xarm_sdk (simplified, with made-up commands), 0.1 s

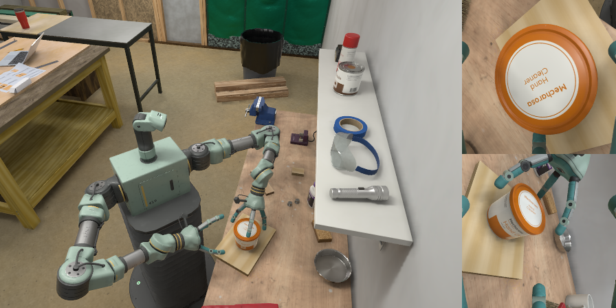R 354 117 179, 5 95 -29, 87 10 48, 142, tips 0 -82 147, 71 41 147, -71 41 147. L 368 270 113, 32 -47 -82, -92 -37 -14, 142, tips 0 82 147, 71 -41 147, -71 -41 147. Camera 995 -237 1213, -63 42 -65, 54 84 1
right.set_servo_cartesian([353.8, 116.7, 179.0, 121.6, -55.8, 150.0])
right.set_gripper_position(850)
right.move_thumb(0.0, -81.8, 146.7)
right.move_index(70.7, 40.8, 146.7)
right.move_middle(-70.7, 40.8, 146.7)
left.set_servo_cartesian([368.4, 269.7, 113.2, -170.0, -33.5, -73.6])
left.set_gripper_position(850)
left.move_thumb(0.0, 81.9, 146.9)
left.move_index(71.1, -41.0, 146.5)
left.move_middle(-71.0, -40.7, 146.8)

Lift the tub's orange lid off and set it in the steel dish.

right.set_servo_cartesian([351.4, 162.8, 131.9, 119.0, -56.4, 144.6])
right.move_middle(-70.7, 40.8, 146.8)
left.set_servo_cartesian([369.3, 268.4, 114.4, -172.4, -21.8, -77.5])
left.move_thumb(0.0, 81.8, 146.9)
left.move_middle(-71.1, -40.7, 146.8)
